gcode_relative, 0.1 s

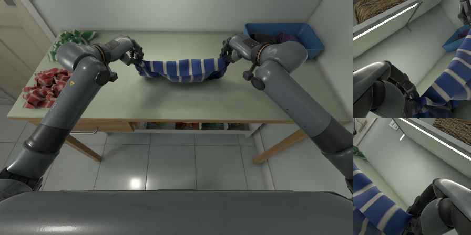R 607 -176 966, 43 23 -87, 76 43 49, 0, tips 13 42 122, 24 50 125, 6 57 123, -13 50 121. L 604 148 959, 40 -26 -88, -74 47 -48, 0, tips 17 -41 122, 25 -59 124, 6 -56 127, -13 -51 121. Base. Head 0 60. Camera 117 0 1370, 50 0 -87, 0 -100 0

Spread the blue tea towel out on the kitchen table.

T1 G91 G1 X-10.0 Y-0.2 Z-8.4 A-0.7 B1.2 C0.7 S0.0
T2 G91 G1 X-9.9 Y0.1 Z-7.6 A0.6 B1.3 C-0.4 S0.1
